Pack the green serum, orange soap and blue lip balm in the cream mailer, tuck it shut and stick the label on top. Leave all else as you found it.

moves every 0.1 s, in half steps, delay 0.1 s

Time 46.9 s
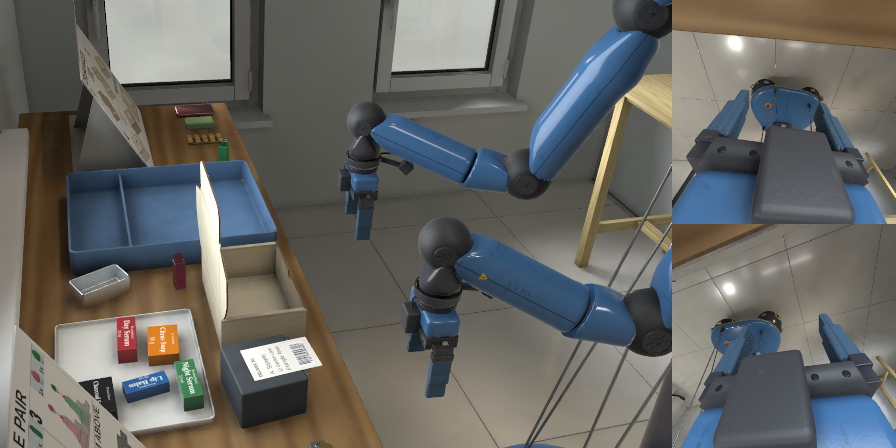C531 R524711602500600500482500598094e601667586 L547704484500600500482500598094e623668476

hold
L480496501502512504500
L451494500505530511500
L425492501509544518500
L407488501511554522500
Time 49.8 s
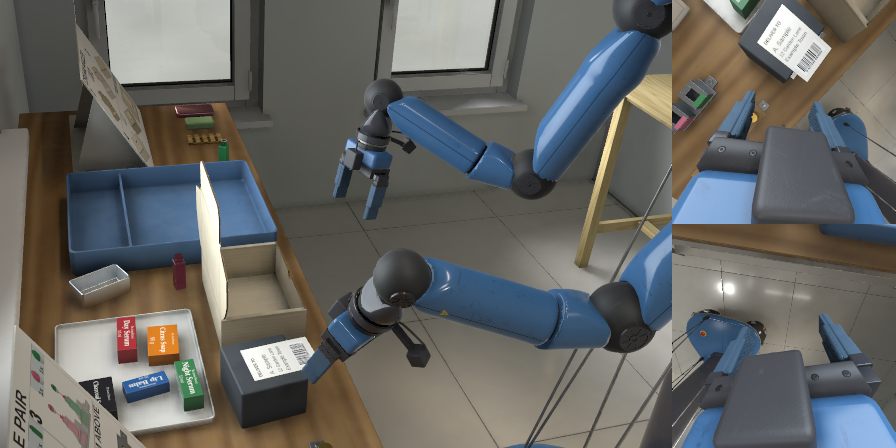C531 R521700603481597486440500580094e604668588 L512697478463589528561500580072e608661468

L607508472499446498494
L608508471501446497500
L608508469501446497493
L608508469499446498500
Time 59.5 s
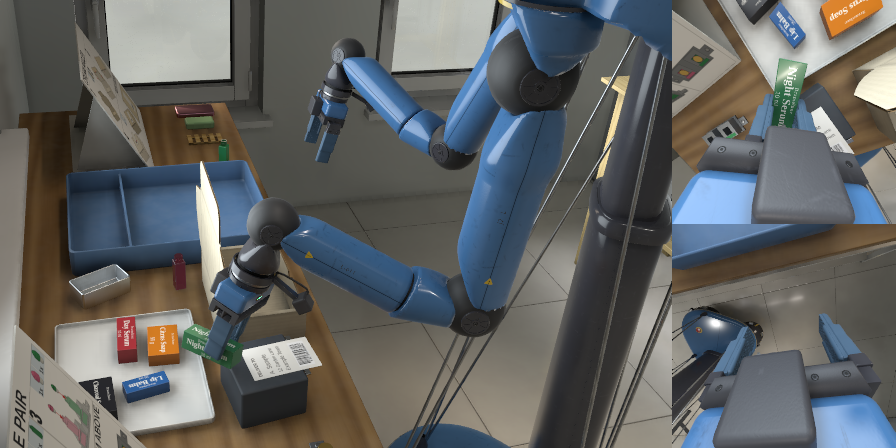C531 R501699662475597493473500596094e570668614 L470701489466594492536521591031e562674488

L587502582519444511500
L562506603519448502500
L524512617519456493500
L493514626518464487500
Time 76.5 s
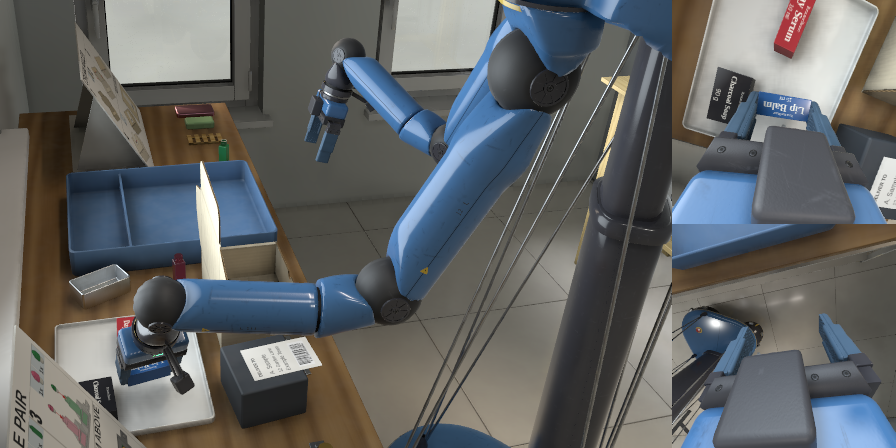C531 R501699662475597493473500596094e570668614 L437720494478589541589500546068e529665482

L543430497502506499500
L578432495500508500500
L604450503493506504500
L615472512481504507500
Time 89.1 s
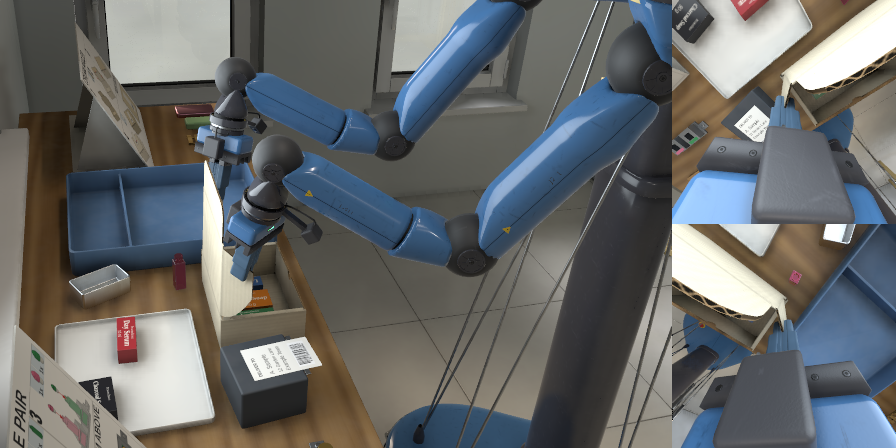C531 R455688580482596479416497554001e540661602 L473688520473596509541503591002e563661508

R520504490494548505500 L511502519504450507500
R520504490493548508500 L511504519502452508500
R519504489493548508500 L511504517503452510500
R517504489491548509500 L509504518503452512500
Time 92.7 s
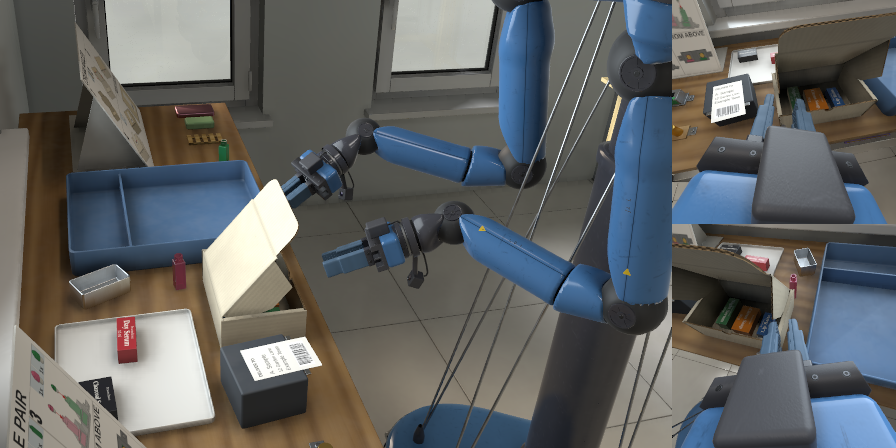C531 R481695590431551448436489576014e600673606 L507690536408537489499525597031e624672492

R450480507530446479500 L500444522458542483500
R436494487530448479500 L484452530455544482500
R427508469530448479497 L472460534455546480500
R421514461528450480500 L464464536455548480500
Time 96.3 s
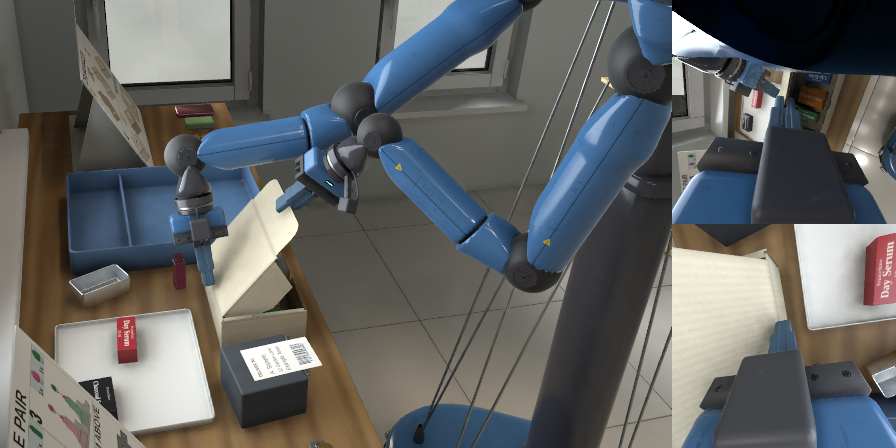C531 R456711544520592467405511472000e518640587 L486677557432572515573565522002e589671514

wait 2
L503506501495500518500
L507512501491500536500
L510516502488500544500
L507518501487500546500
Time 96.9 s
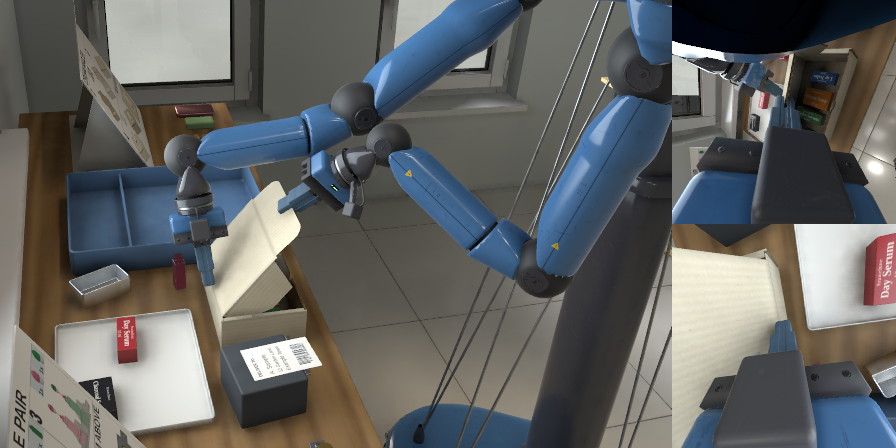C531 R456711544520592467405510472000e518640587 L487678557420559511560578518002e599673510

R500500500500498500500 L504518500486500549500
L504520498486500549500
L502520499487500546500
L502518499489500541500
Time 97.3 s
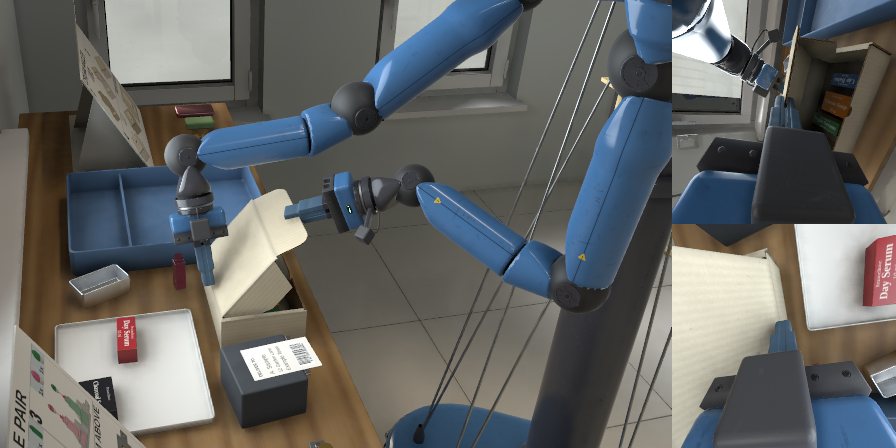C531 R456711544520592467405510471000e518640587 L489682557406532507533594510002e607674505

L500518500490498538500
L497518499490498538500
L497518499489498537500
L495518498489498537500
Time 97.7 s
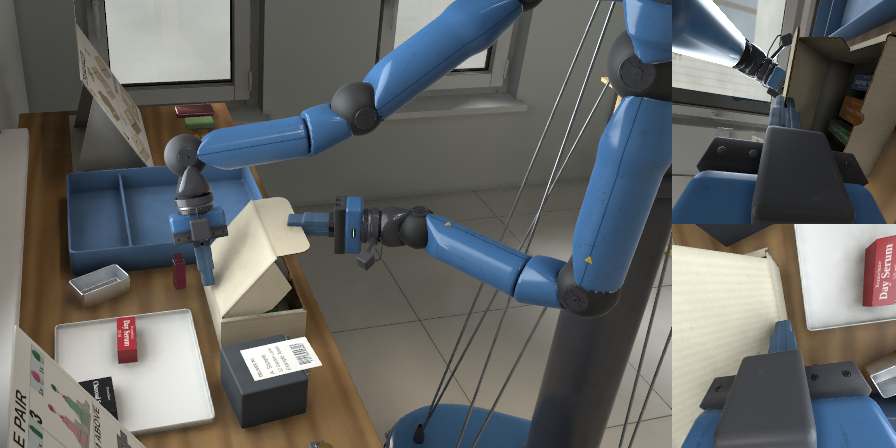C531 R456711544520592467405510471000e518640587 L490686558400498505498600500002e609674504

L494518496487498537500
L492516497489498537500
L492516497489498537520
L493512499493500526500
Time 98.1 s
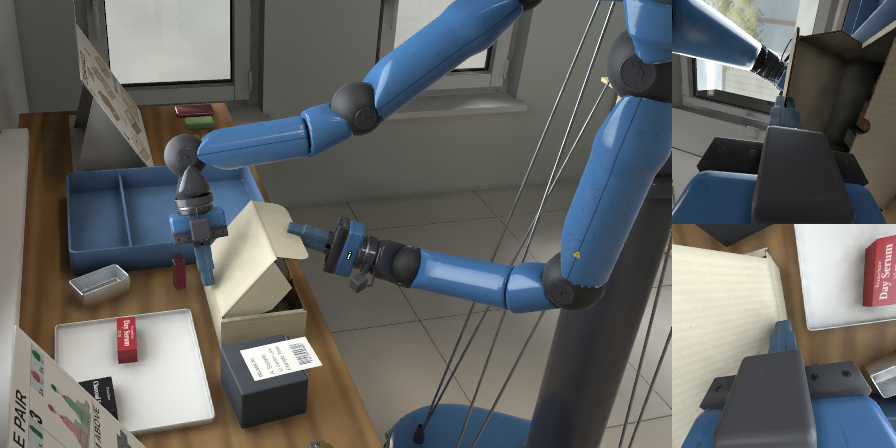C531 R456711544520592467405510471000e518640587 L489689557404473507472596492002e604673508

hold
L496500500500498500500
L497500499
hold
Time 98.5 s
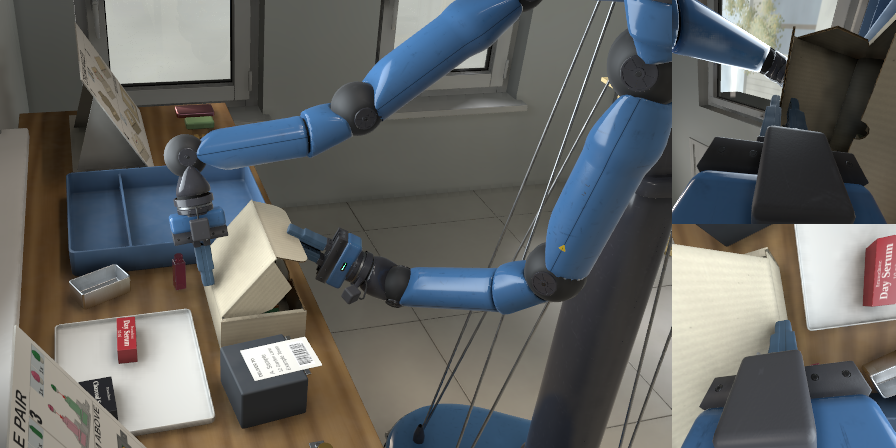C531 R456711544520592467405510471000e518640587 L489690557408461508461591488022e598673512

hold
L497504499502500490500
L497506499506500479500
L497508499508500471500
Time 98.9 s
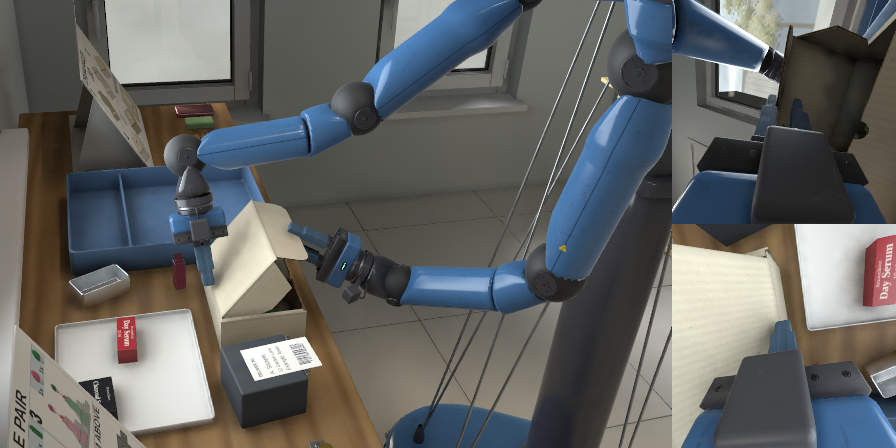C531 R456711544520592467405510471000e518640587 L488691557406466507466593489022e601673510

L500512500510500466500
L500514500510500466500
L500516500508500467500
L500518500510500466500
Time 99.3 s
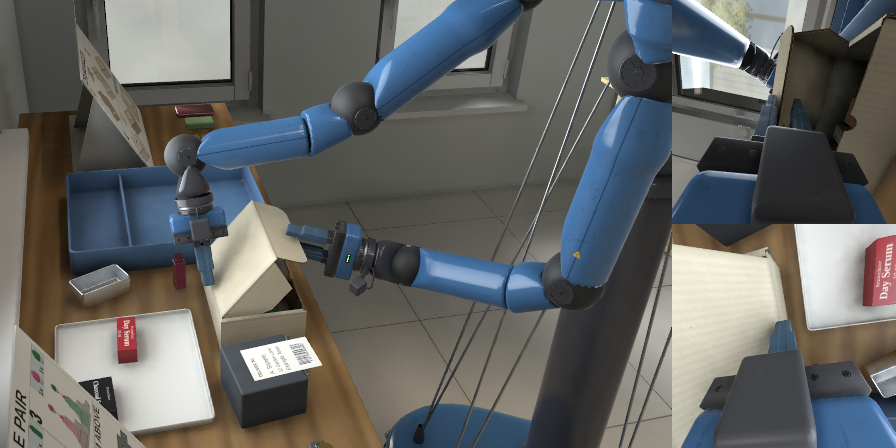C531 R456711544520592467405510471000e518640587 L488692557401486505486599496022e605674507

L500518500510500466500
R503502501 L499518498510500466500
L497518499510500466500
L497518499510500466500
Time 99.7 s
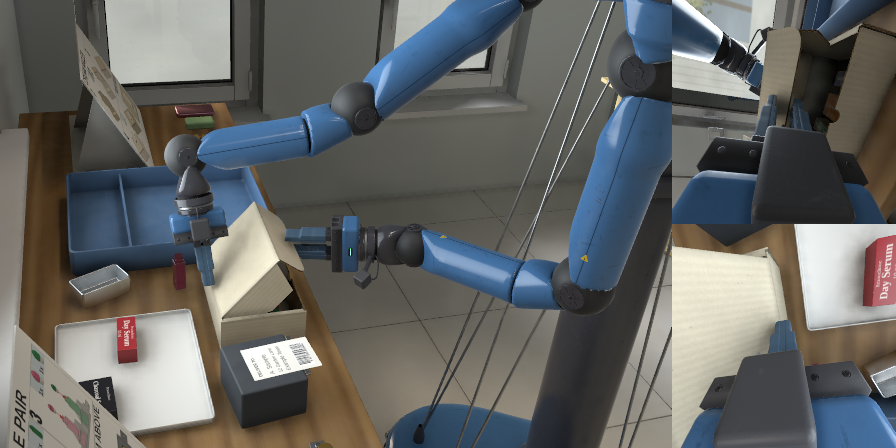C531 R456711544520592467405510471000e518640587 L489696557401510505510599503022e608674505

R503502501500500500500 L499520498510500466500
L499522498507500465500
R503502501498500501500 L497522499507500465500
R503502501499500503500 L499524498510500466500
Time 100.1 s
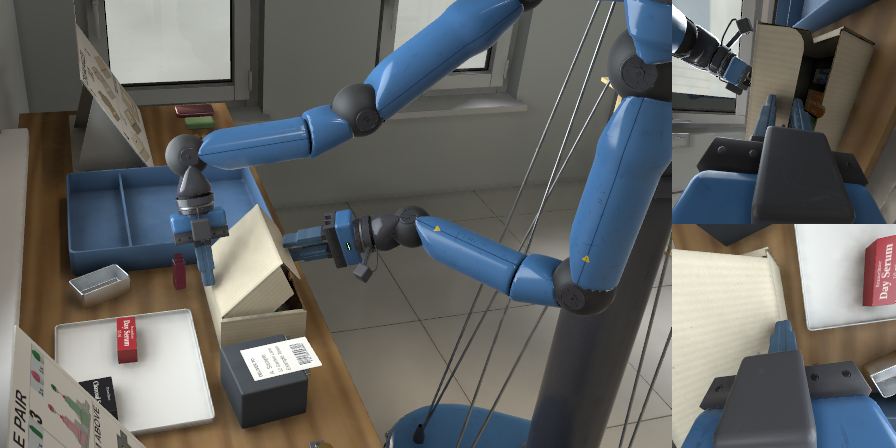C531 R456711544519592467405509471000e519641587 L489699558406534507534593510024e608674505

L502524499511498463500
R505502502499500503500 L504528500509498464500
R505504502498500505500 L507534501509500464500
L508540503506500472500
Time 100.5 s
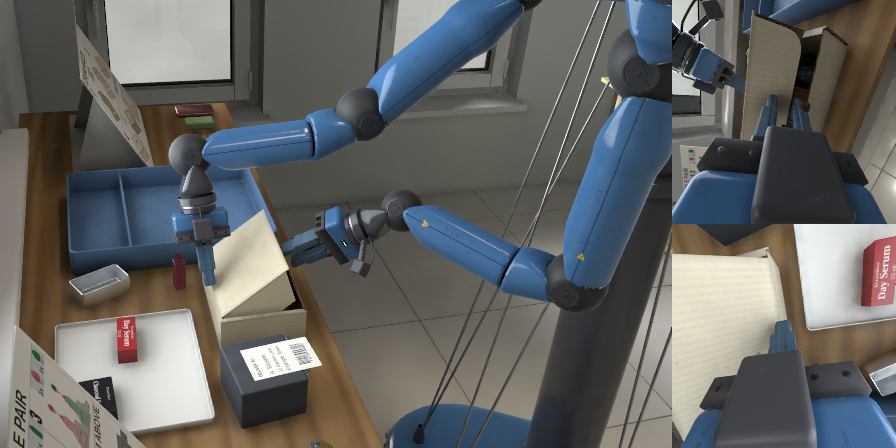C531 R456711544517592466405506471000e521644588 L490704558417555511556581518022e605674507

R505504502499500503500 L510542502505500482500
R505504502499500503500 L507534501502500490500
hold
hold
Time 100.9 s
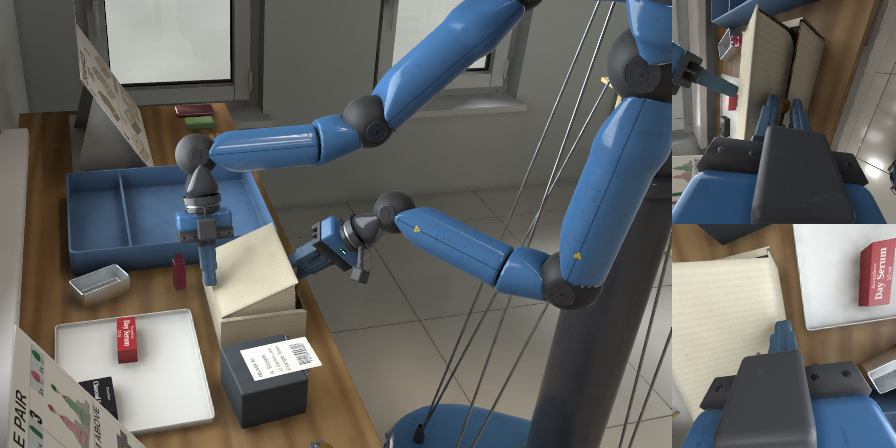C531 R456711544513593465404502471000e524647589 L493711559426566514567571520022e604673507

hold
L499502498
L516498501
R505500502 L534492497500498500503
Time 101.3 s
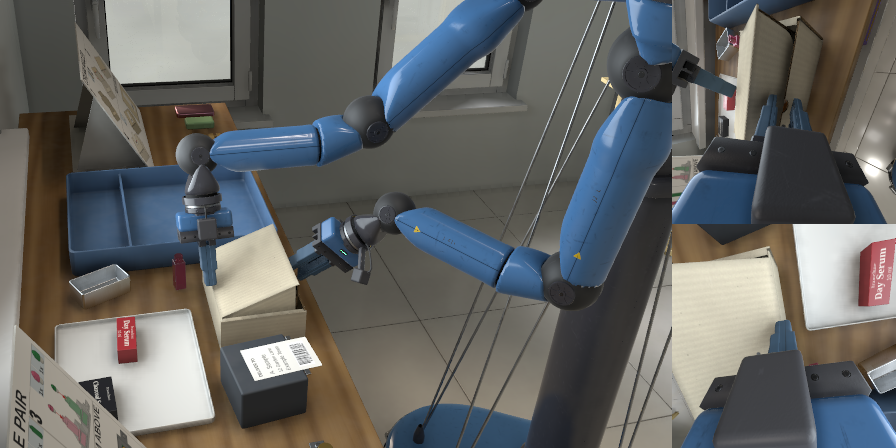C531 R456711544513593465404502471000e524647589 L493711559426566514567571520022e604673507

R515480504 L539486465498498505500
R528458506 L537482431496498511506
R550450511 L536480406498496514500
R571456518 L535482394499496516505
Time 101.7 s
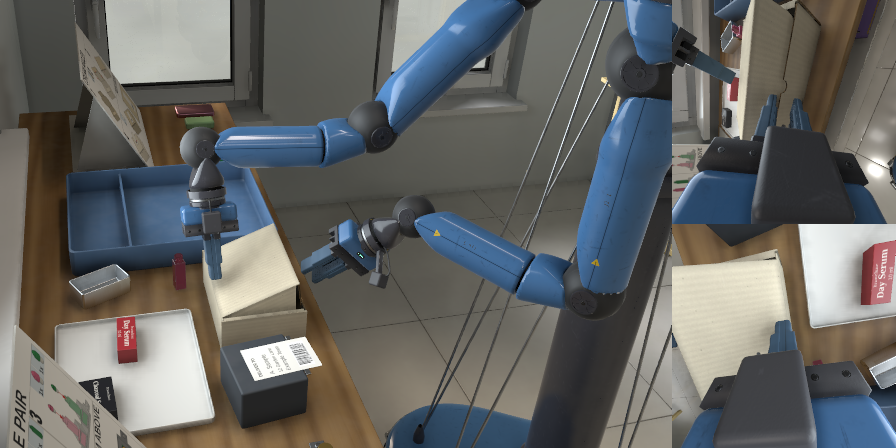C531 R461705546513593465404503471000e531653591 L502708549423562512563575520028e618673499

R580468523 L533488390497496517500
R575484521500498500500 L529494390495494516500
R554514516498498501500 L523500393496494515500
R533540508497500504500 L520504396498496514500
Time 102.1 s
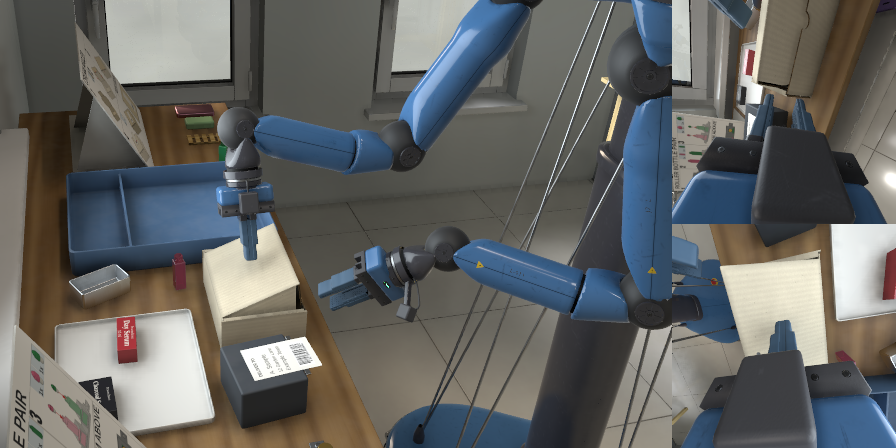C531 R476700550513593465404502471000e543662595 L509706528416554509554581520029e633670495

R518546505 L516504414497496513500
R513546505 L510504439497496508500
R508542503 L506504466498498505500
R505536502500500500500
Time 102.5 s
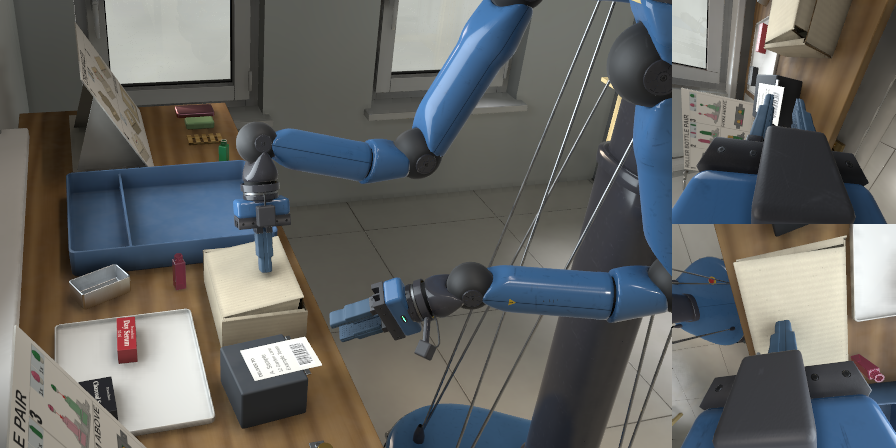C531 R481710552511593464404500471000e550666597 L513706509411546506546586520029e644667503

R503520501
R502508504
R501486515
R495462531
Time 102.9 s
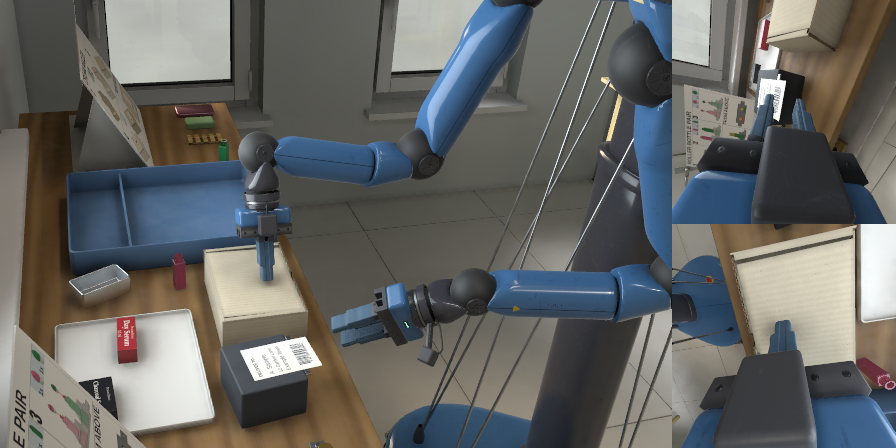C531 R481712552511593464404500471000e551666598 L513706508411545505545587520029e644667503

R479444544
R464442549
R442456549
R427472547
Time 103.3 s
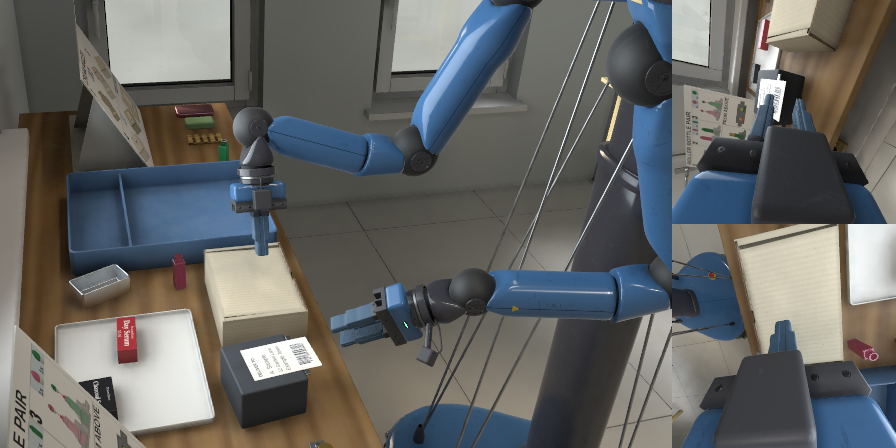C531 R477702561511593464404500471000e547664600 L513706508411545505545587520029e644667503

R431480541
R443484534
R469490519
R492496506
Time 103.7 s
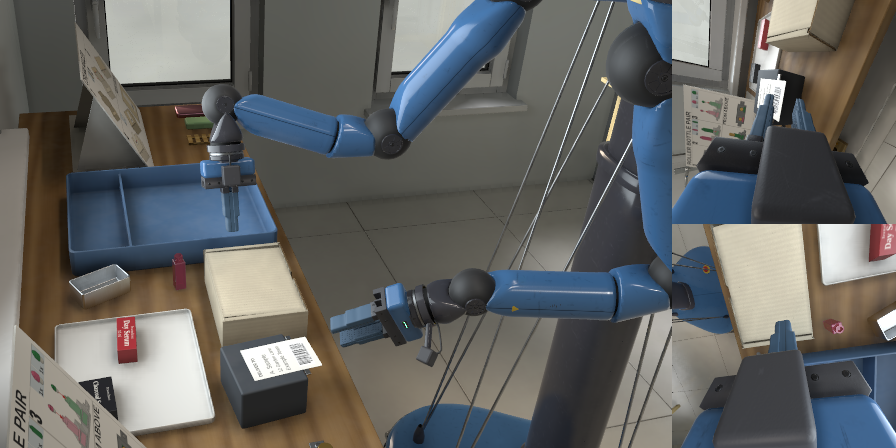C531 R462697570512592464404500471000e533657602 L513707508411545505545587520029e644667503

hold
hold
hold
hold
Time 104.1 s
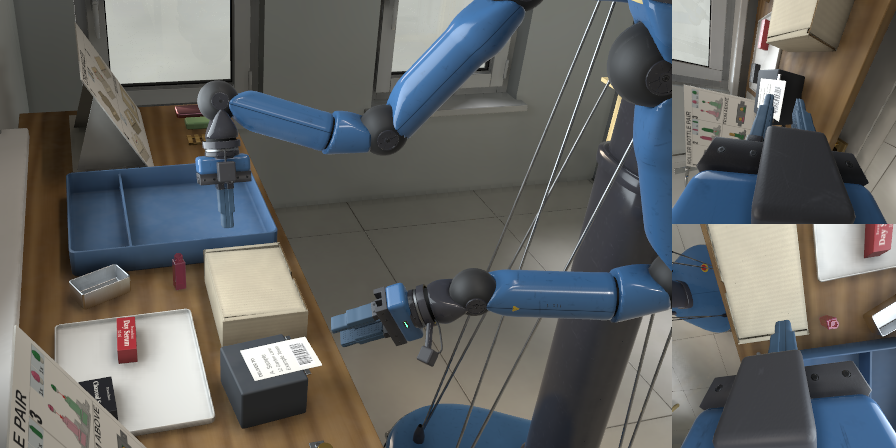C531 R461697570511593464404500471000e533656602 L513706508411545505545587520029e644667503

L498500501
hold
hold
hold
L483510493495500509503
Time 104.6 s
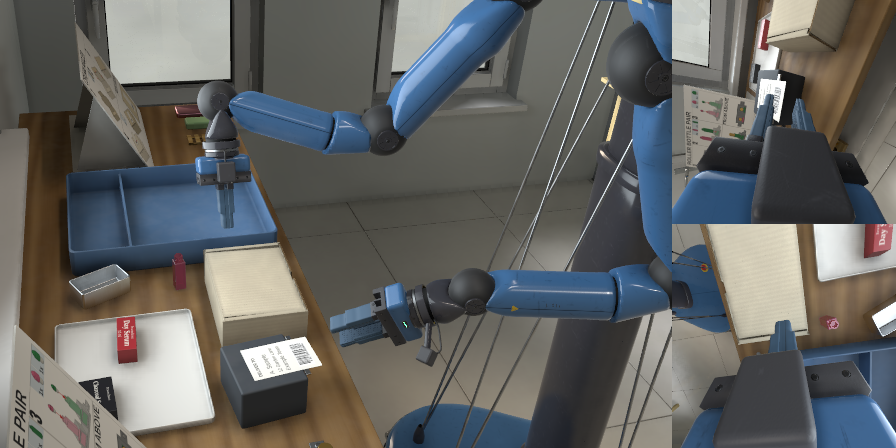C531 R461697570511593464404500471000e533656602 L513707508411545505545587520029e644667503

L465520484491502518500
L460520482492502520500
L462516481495500516500
L467512483495500509500
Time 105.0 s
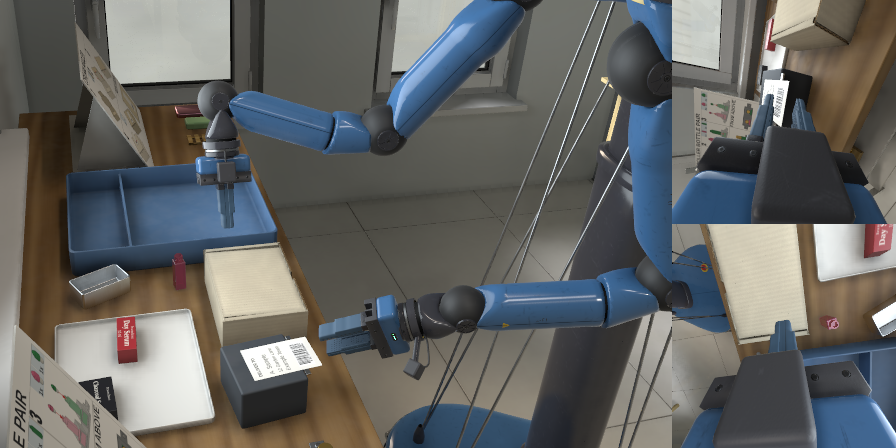C531 R461697570511593464404500471000e533656602 L506710505406535504535592515029e637670504

L472504485497500504493
L485496492
L496494497
hold
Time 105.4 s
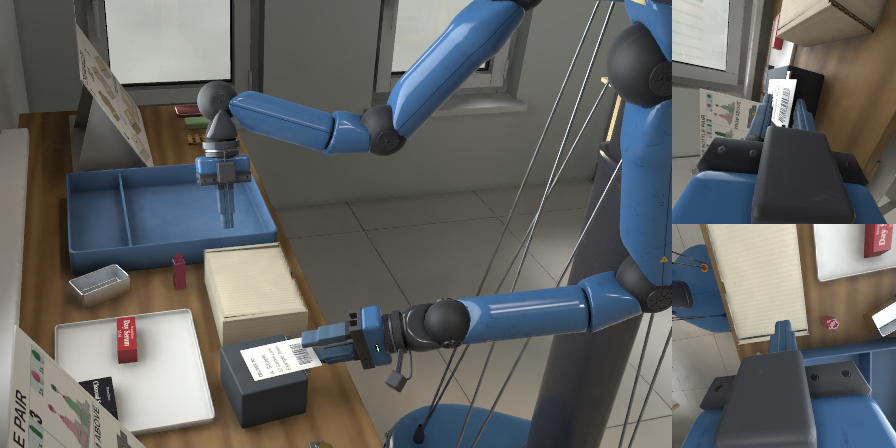C531 R461697570511593464404500471000e533656602 L501711502405532504532594514032e633671505

hold
hold
L500500500500500500478
hold
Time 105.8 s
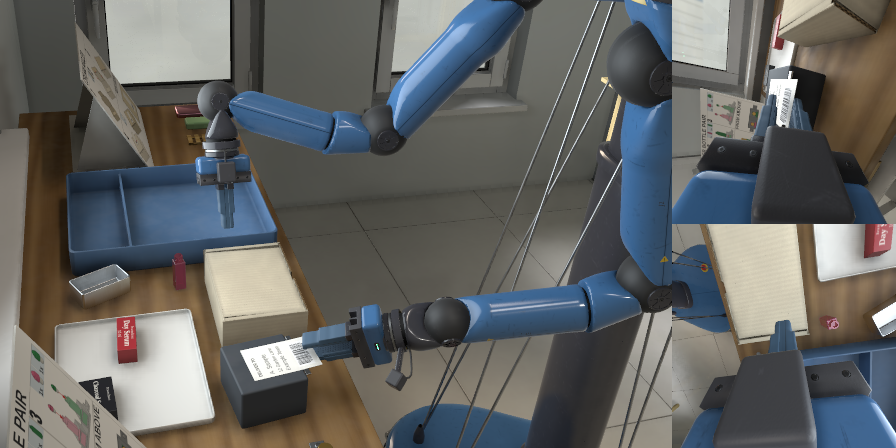C531 R461697570511593464404500471000e533656602 L501711502405532504532594514015e633671505

hold
hold
L503498501
L509482505
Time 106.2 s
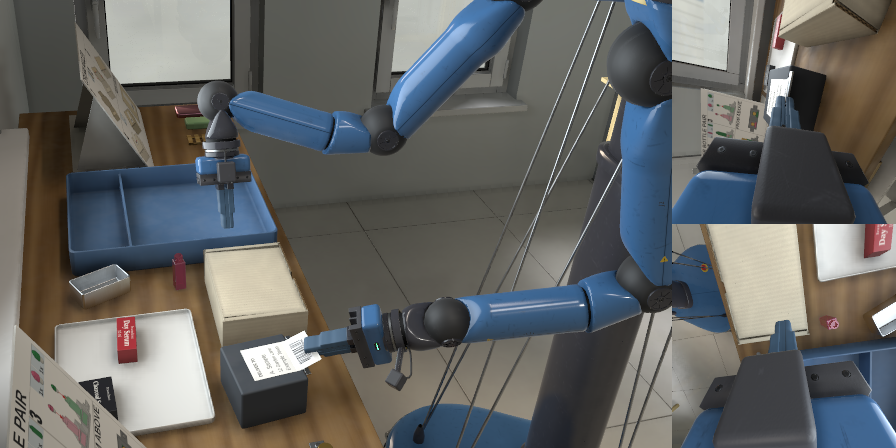C531 R461697570511593464404500471000e533656602 L501710502405532504532594514000e633671505

L517466507500500500500
L521456507
L520458508
L512476505
